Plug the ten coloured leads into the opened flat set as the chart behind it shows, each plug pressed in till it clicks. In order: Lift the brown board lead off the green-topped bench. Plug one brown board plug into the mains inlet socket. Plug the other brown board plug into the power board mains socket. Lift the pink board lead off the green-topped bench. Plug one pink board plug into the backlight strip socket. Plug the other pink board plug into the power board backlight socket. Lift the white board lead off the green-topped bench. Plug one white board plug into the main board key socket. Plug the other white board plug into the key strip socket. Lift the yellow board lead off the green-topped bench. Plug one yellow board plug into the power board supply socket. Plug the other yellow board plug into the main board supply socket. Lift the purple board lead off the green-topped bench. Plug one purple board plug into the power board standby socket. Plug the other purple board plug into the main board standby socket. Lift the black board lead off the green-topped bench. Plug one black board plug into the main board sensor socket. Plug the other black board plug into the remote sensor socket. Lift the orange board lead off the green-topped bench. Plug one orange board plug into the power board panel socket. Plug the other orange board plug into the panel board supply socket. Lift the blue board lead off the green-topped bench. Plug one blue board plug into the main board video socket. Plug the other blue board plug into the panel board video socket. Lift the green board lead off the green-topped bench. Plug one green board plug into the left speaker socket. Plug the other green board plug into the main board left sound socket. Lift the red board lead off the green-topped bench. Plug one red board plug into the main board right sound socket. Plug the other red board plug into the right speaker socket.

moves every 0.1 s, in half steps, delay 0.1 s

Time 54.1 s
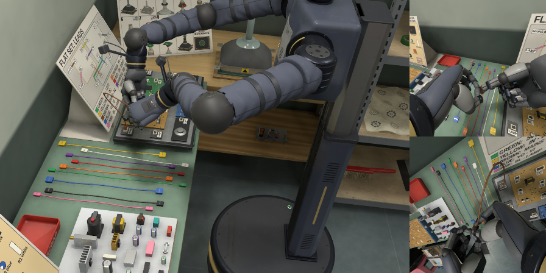C541 R459728542525541412470589534000t513536624i516553626m506545564r490541556l478541551e512690634 L461730537476587544585497552000t518460604i519448607m506455563r490457556l478458551e513659457

Lt500498499
Lt500502501i500499500m500500502r500501502l501501502
Lt499509503i498490501m500501507r500501503l501501503
Lt499512501i497484501m500502508r500502508l501503506
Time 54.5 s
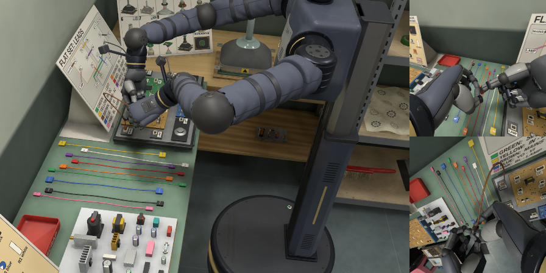C541 R459728542525541412470589534000t513536624i516553626m506545563r490543556l478541551e512690633 L461730537476587544585497552000t518463605i519445607m506456566r490458558l478459552e513659457

Lt499512501i498485501m500500505r500501505l501502506
Lt500508501i499492500m500500502
Lm500499504r500500502
Rt504513496 Lt500502500l500500502
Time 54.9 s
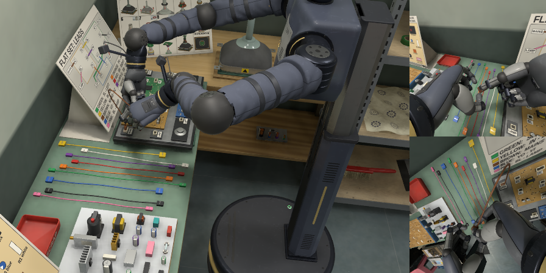C541 R459728542525541412470589534000t514536624i516553626m506545563r490543556l478541551e511690633 L461730537476587544585497552016t517475607i517431608m506457572r490459563l479461558e513659457

Lr500500502
R498496504
R495494510 L501498499r500501501
R490494525503496506500 L508496491r500501501
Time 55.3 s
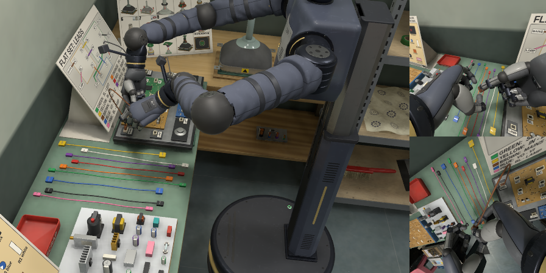C541 R458727543525541412470589534000t515536625i516553626m506545563r490543556l478541551e511690634 L461730537476587544585497552017t517476606i517431608m506456574r490459565l479461560e513659457

R489496542509490513500 L511492485
R494502562518482527500 L502494493502508496500
R501510577525474537500 L487502506502516490500
R504516582529470541500 L473508521504520486500
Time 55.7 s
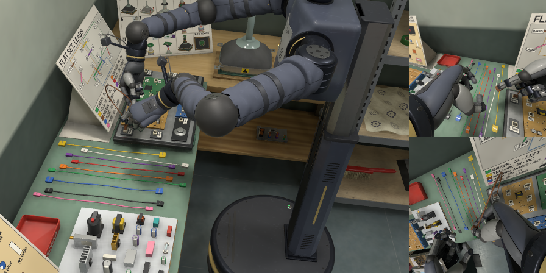C541 R457728556526556422450577539000t515536625i516553626m506545563r490543556l478541551e513688643 L461730536482587546588494547017t517476606i517431608m506456574r490460566l479461560e515657454

R504518582530470543500e518482568 L467510532505524485500
R505520581530470543500e522480569 L466510534505526485500
R507520580530468543500t501513496 L466508531502526485500
R503524572530468543500 L466508531502526485500
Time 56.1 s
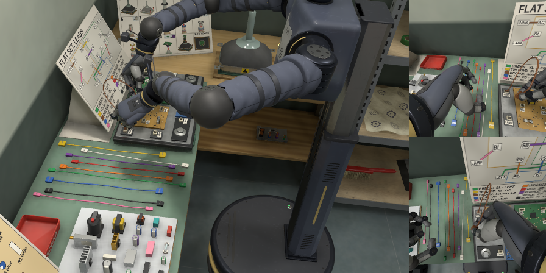C541 R458734575520580443420547538000t515536625i516553626m506545563r490543556l478541551e517684658 L455732543502587550594481529017t517476606i517431608m506456574r490460566l479461560e511655460

R497532562529470541500 L467510529504524486500
R485546546529470541500 L473508524503520489500
R472560528528472540500 L481504517503514492500
R467578514522478534500e505528490 L488502511503508495500
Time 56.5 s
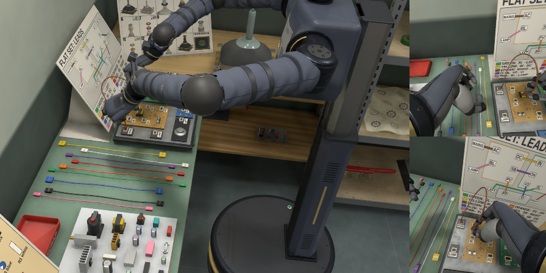C541 R454744586503594465404512524000t514536625i516553626m506545563r490543556l478541551e522686664 L449734548517585550595472514017t517476606i517431608m506456574r490460566l479461560e506653467

R467588502517482525500 L494502505500504497500
R480578499511490515500
R492560500
R499538501
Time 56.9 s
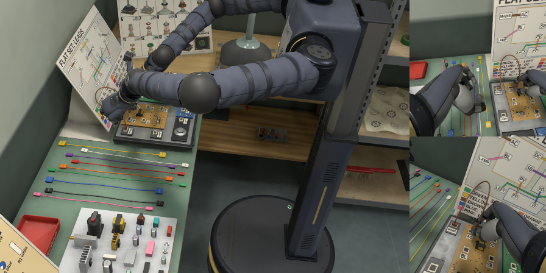C541 R449760587495596473401499516000t514536625i516553626m506545563r490543556l478541551e523694659 L448734549519584550595471513017t517476606i517431608m506456574r490460566l479461560e506653468

R500518500
hold
hold
hold
R500508500499508501500
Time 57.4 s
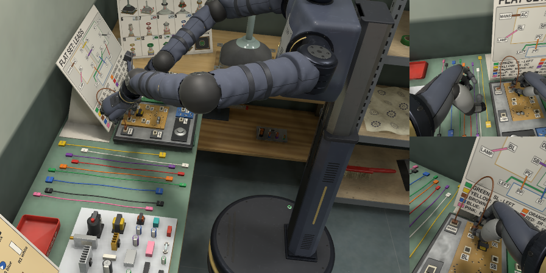C541 R449763587494596473401499516000t514536625i516553626m506545563r490543556l478541551e523695659 L449734549519584550595471513017t517476606i517431608m506456574r490460566l479461560e506653468

R500514500499514501500
R500514500500512500500
R499510501
R500510500
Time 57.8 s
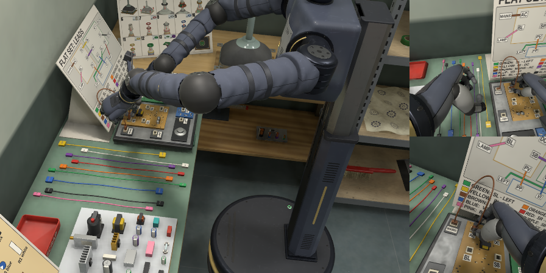C541 R449765587492596473403498524000t514536625i516553626m506545563r490543556l478541551e523698657 L449734549519584550595471513017t517476606i517431608m506456574r490460566l479461560e506653468

R503510500
R503510500
R501512499
hold
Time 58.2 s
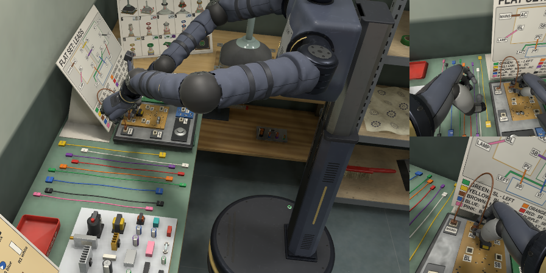C541 R449765587491596473403498524000t514536624i516553626m506545563r490543556l478541551e524698657 L449734549519584550595471513017t517476606i517431608m506456574r490460566l479461560e506653468

hold
hold
R501514499t503515495i503485494 L504510486497492500500t500496500i500504500
R503516497t504521492i504479491 L513522470492482497500t500498500i500502499m500500499e505492493
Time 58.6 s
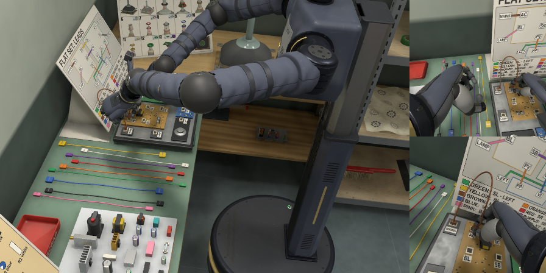C541 R448766587491596473403498524000t514536624i516553626m506545563r490543556l478541551e524698657 L449734549519585550595471513017t517476606i517431608m506456574r490460566l479461560e506653467

R503518497t504522491i504479490 L525538450486470494500t500495499i501505498m500500497r500500498l500500498e508496488
R502516496e499500496 L535548437482460495500t500499500i500501500m500501500r500500501l501500500
R503516497 L543558422476450494500t500497499i500504499m500501500r500500499l500500499
R503514495 L546564413474446491500t500500501i500500501m500500502r500500501l500500501
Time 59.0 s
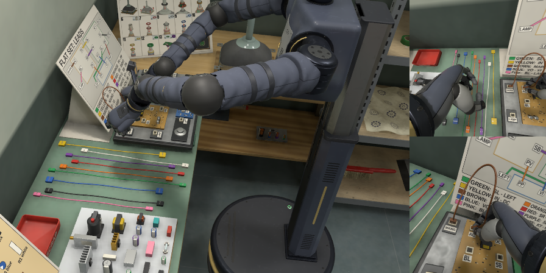C541 R448768588491596473403498524000t513539623i517549624m506545563r490543556l478541551e524698657 L455743537510589544587471540011t517472606i518435607m506457573r490460566l479461559e508654464

R503510495 L544566412474444491500t500498499i500503499m500499500r500500499l500500499e503542489
R503506495 L544564412471444491500t501501501i500499501m500500501r500500501l500500501e505550493
R500504494 L544556412471442491500e501538499
L546544413474444491500t500501501e498522504
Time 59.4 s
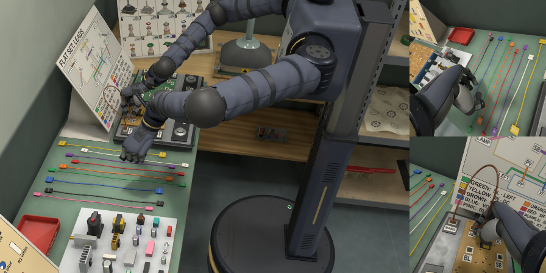C541 R449767588491596473403498524000t513539623i517551625m506545563r490543556l478541551e524698657 L464757517500596526560479577009t518471606i518436607m506457574r490460566l478461559e509663462

L546530413474444491500e500520503
L543522416474446491500e500518503
L537530427476452492500
L529544442481462493500
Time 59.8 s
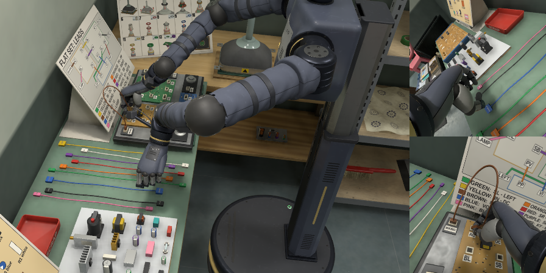C541 R449767588491596473403498524000t512537623i517552625m506545563r490543556l478541551e523698657 L474763498498600507523494597010t517471607i518435608m506457574r490460566l478461560e509667462

L516556467488478495500
L505558490e504552510
L500542500e507546505
L500524497e504520502
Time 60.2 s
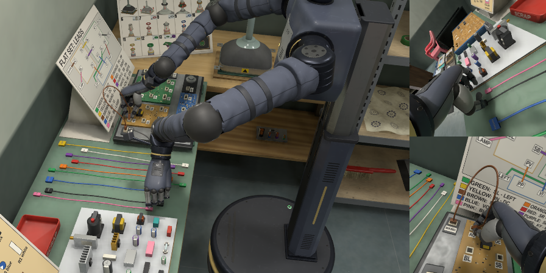C541 R448767588491596473403498524000t512536624i516553625m507545563r490543556l478541551e523698656 L477774492500600500510500600010t517471607i518435608m506457574r490460566l478461560e509676465

L499510501
hold
hold
L499500499
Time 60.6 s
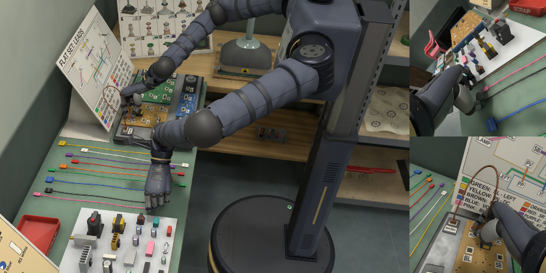C541 R448767588491596473403498524000t512537624i516553625m506545563r490543556l478541551e523698656 L477776492500600500510500600010t517471607i518435608m506457574r490460566l478461560e509677465

hold
hold
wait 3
R502502496 L497482500
R502498496 L497460500
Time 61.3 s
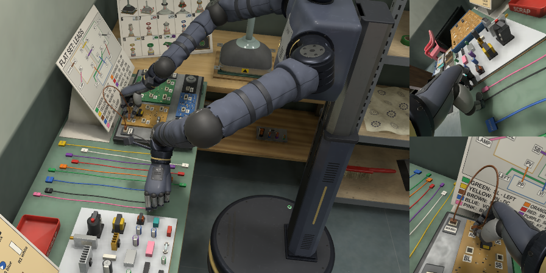C541 R449767588491596473403498524000t512537624i516553625m506545563r490543556l478541551e523698657 L477776492500600500510500600010t517471607i518435608m506457574r490460566l478461560e509676465

R501496499 L499432499
R501492501 L501410499
R501492501506500500500 L500392500
R501492499513502499500 L498384504501502499500
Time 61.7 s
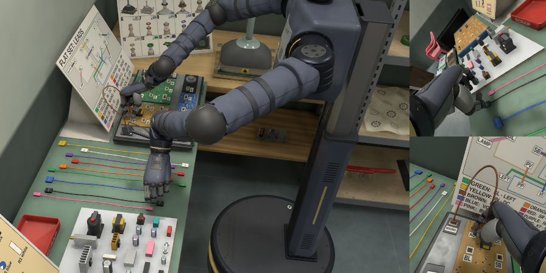C541 R449766588492596474403498524000t512537624i516553625m507545563r490543556l478541551e523697657 L477760492500600500510500600010t517471607i518435608m506457574r490460566l478461560e512666459

R502494496519502497500 L494392514503508500500
R497494494523502498500 L487408525507516502500
R497496494524502497500 L478438544514528504500
R499496493524502497500 L468466563520540504500
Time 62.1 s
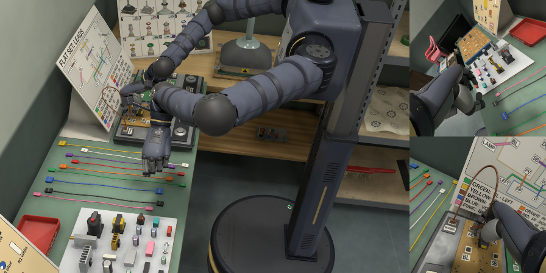C541 R449765587493599488403496525000t512537624i516553625m506545563r490543556l478541551e519696651 L474737496499600504519496598010t517471607i518435608m506457574r490460566l478461560e515656455

R499496493524504497500 L462486577524550506500e495486507
R499498493524504497500e480492459 L456494585526554509500
R499500493524502497500 L454500587526556509500
R499500493523502498500 L454500587528558507500
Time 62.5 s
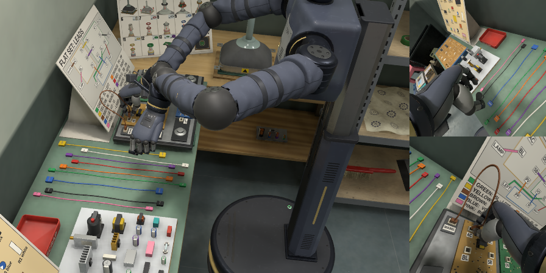C541 R449764586495600506404494526000t511537624i516553625m507545563r490543556l478541551e515694643 L466734514499597522554482582010t517471607i518435608m506457574r490460566l478461560e513655457

R500500494518502500500 L454500587528558507500
R500500497514502498500 L453500588529556509500
R499500499510502499500 L451502589529556509500
R500502500 L453502588529554509500
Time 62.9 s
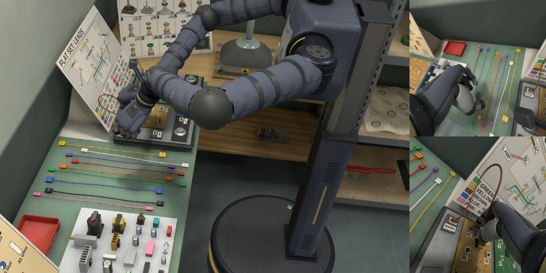C541 R448764586496598519404491527000t511537624i516553625m507545563r490543556l478541551e514694637 L456734534508591540583471547010t517471607i518435608m506457574r490460566l478461560e510658460

L461502570524544508500e483514523
Re497494500 L472502549517532507500
L484500530511520503500
L492500515507510502500
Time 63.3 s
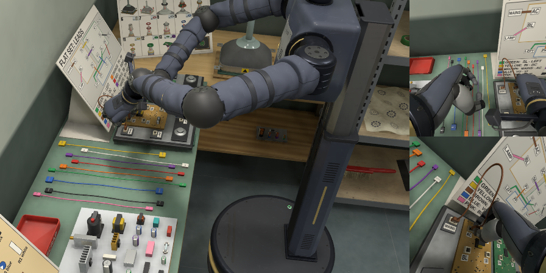C541 R448765586496598520404491527000t511537624i516553625m506545563r490543556l478541551e513693636 L449734548518585549594471515010t517471607i518435608m506457574r490460566l478461560e507660465

L497502505
hold
hold
hold
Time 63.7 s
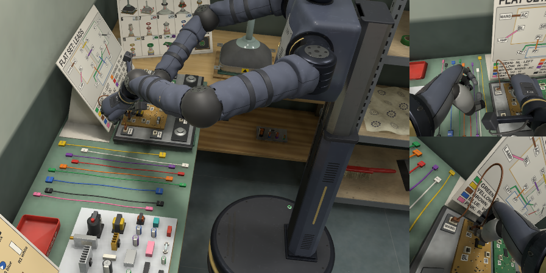C541 R449765586496598520404491527000t511537624i516553625m507545563r490543556l478541551e513693636 L448734549519584551595471513010t517471607i518435608m506457574r490460566l478461560e507661465

hold
hold
hold
L503500500
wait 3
R499502501494512500500
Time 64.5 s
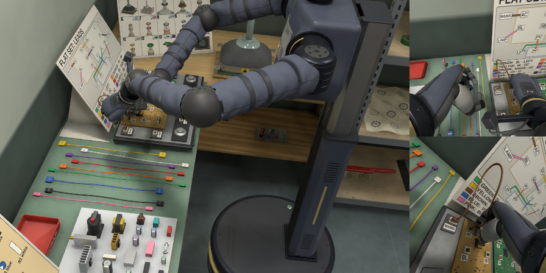C541 R449765586496598520404491527000t511537624i516553625m507545563r490543556l478541551e513693636 L449734549519584551595471513010t517471607i518435608m506457574r490460566l478461560e507661465

R500506503492522500500
R500508503494516500500
hold
R500504500
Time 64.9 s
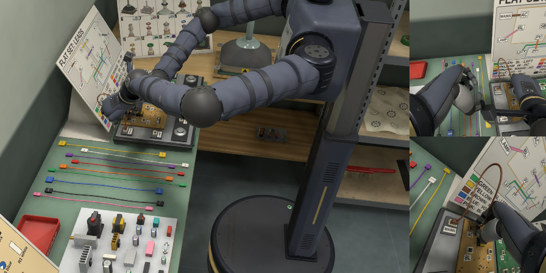C541 R448766586498599516407492537000t511537624i516553625m507545563r490543556l478541551e514695635 L449734549519584551595471513010t517471607i518435608m506457574r490460566l478461560e507661465

R501504501
R500504503
R500504503
R501506501
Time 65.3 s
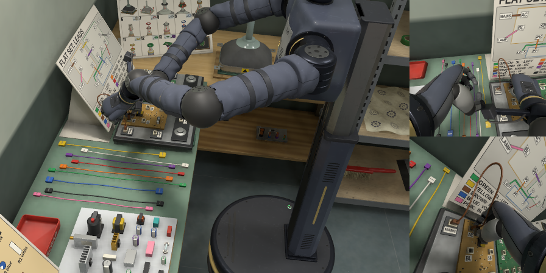C541 R448766586498599516407492537000t511537624i516553625m507545563r490543556l478541551e514695635 L449734549519584551595471513010t517471607i518435608m506457574r490460566l478461560e507661465

R501508501
hold
hold
R501508501500502500500 L500500503
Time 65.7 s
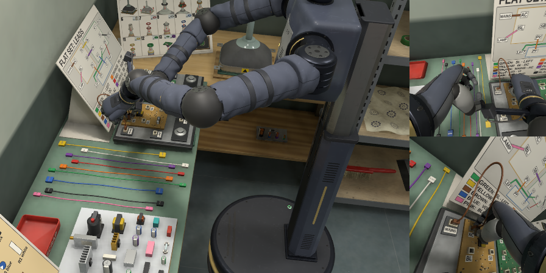C541 R448767586498599516407492537000t511537624i516553625m506545563r490543556l478541551e514696635 L449734549519584551595471513010t517471607i518435608m506457574r490460566l478461560e507661465

R501512501
R501514501 L499500501
R501514501 L499500499
R501516501
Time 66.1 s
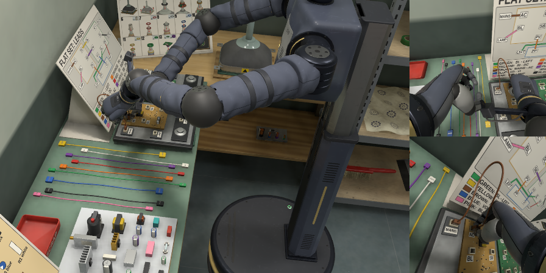C541 R448767586498599516408492538000t511537623i516553625m506545563r490543556l478541551e514696634 L449734549519584551595471513010t517471607i518435608m506457574r490460566l478461560e507661465

hold
hold
R503506503
hold
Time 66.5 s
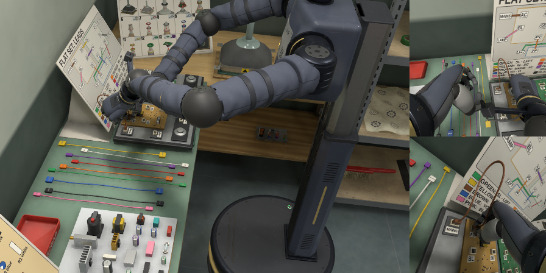C541 R448768586498599516408492538000t511537623i516553625m506545563r490543556l478541551e514696634 L449734549519584551595471513010t517471607i518435608m506457574r490460566l478461560e507661465

hold
hold
L508510488496492498500
L514522471490482498500
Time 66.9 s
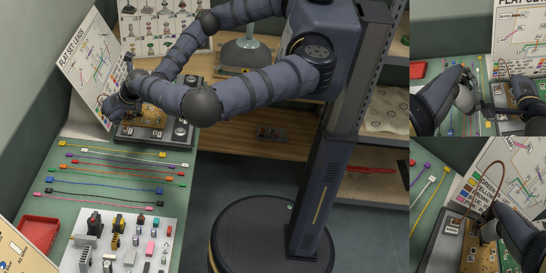C541 R448768586498599516408492538000t511537623i516553625m506545563r490543556l478541551e514696634 L449735548518585550594471515010t517471607i518435608m506457574r490460566l478461560e507661464

R501506501 L527536452485470495500
L536548435481460493500
L541558423476452494500
L544564415473446494500
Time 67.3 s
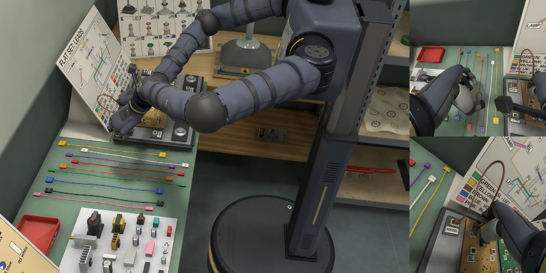C541 R448768586498599516408492538000t511537623i516553625m506545563r490543556l478541551e514696634 L456745534508591542585472545010t517471607i518435608m506457574r490460566l478461560e510663461

L546566413474444491500
L546562413472442490500
L546552413471442491500
L549544413471444491500
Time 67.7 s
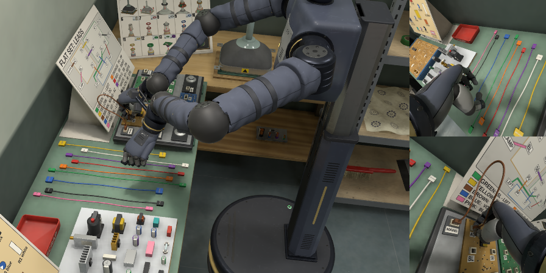C541 R448768586498599516408492538000t511537623i516553625m506545563r490543556l478541551e514696634 L466758514499597524556480581010t517471607i518435608m506457574r490460566l478461560e511669460

L546530413472444493500e500512503
L543522416474446491500
L537530427476452492500
L530544444481462493500
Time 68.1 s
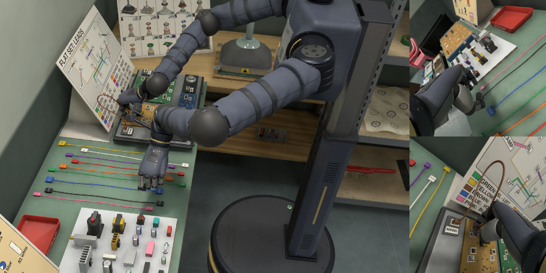C541 R448768586498599516408492538000t511537623i516553625m507545563r490543556l478541551e514696634 L475764496498600505519495598010t517471607i518435608m506457574r490460566l478461560e512672460

L514554468489480497500
L505556490
L500542500499498499500
L500524503
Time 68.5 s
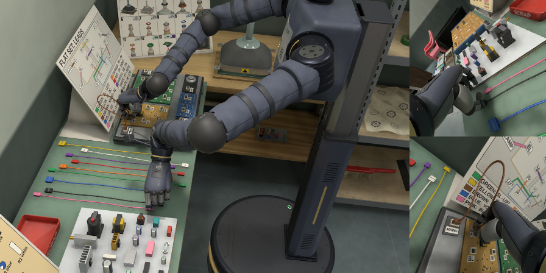C541 R448768586498599516408492538000t511537623i516553625m506545563r490543556l478541551e514696634 L477775492500600500510500600010t517471607i518435608m506457574r490460566l478461560e511679463

hold
L500502500
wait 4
L497500500
hold
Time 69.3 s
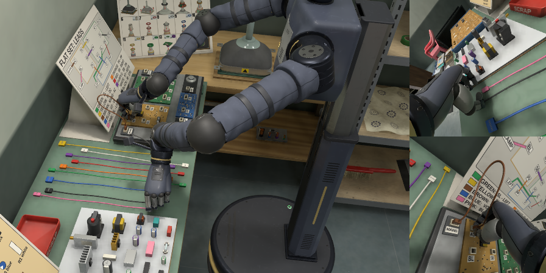C541 R448768586498599516408492538000t511537623i516553625m506545563r490543556l478541551e514696634 L477776492500600500509500600010t517471607i518435608m506457574r490460566l478461560e511679464

L499500501
hold
hold
L489502502t500496500i500504500
Rt506514495i503487494m500500502r500500502l500499501 L479506503t500495500i500505500
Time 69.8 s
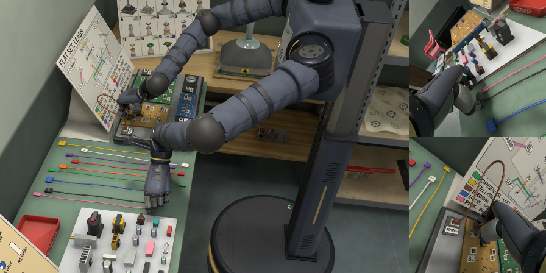C541 R448768586498599516408492538000t511537623i516553625m506545563r490543556l478541551e514696634 L476776492500600500509500600009t517470607i518436608m506457574r490460566l478461560e511679464

Rt505501499i500501498m500499507r500499503l501498505 L467514505500502500500i500505500
Rt504493501i498511500m500500507r500498508 L461522505
Rt504491501i498513500m500499508r500499505l500499504 L471528504t500499500
Rt503491501i498512501m500499505 L489532502t500501499i500502499m500500499l501500499
